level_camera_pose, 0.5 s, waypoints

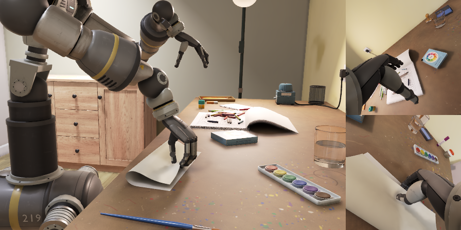R 17 265 774, -18 98 5, 95 19 -25, 10, tips 12 28 105, 17 51 105, 3 51 105, -11 51 102, -23 53 92. L 63 46 1135, 0 100 0, -100 0 -4, 81, tips 13 10 103, 18 -89 104, 3 -90 105, -11 -90 102, -24 -88 86. Camera 1031, 0 19 98, 100 -1 0
R504566443482598505595519475010t500500500i500500500m500500500r500500500l500500500 L516511534500600500400500496081t500500500i500500500m500500500r500500500l500500500

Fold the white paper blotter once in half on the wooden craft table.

R506567443504600499596496471019t500496500i500505500m500504500r500504500l500505500
